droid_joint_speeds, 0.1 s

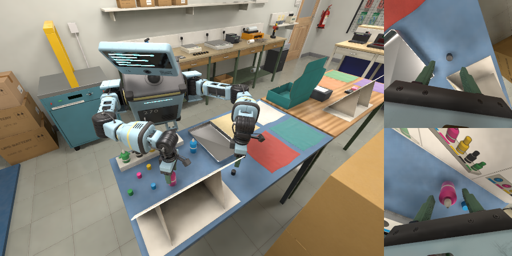R joints 129 6 -95 62 99 -90 -3, 598 -17 74, -1 -1 -100, 86 -51 -1, 66. L joints 132 38 -96 69 -82 94 -88, 629 298 108, 0 0 -100, 87 -49 0, 60. Torso joints 348. Base. Camera 1089 -61 740, -75 22 -63, 29 96 -1

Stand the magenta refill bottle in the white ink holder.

[-0.12, -0.01, -0.08, -0.01, -0.06, 0.14, -0.01, 0.40, -0.01, -0.01, 0.00, -0.01, 0.00, 0.00, 0.00, 0.45, 0.002, 0.000, 0.000, 0.00]
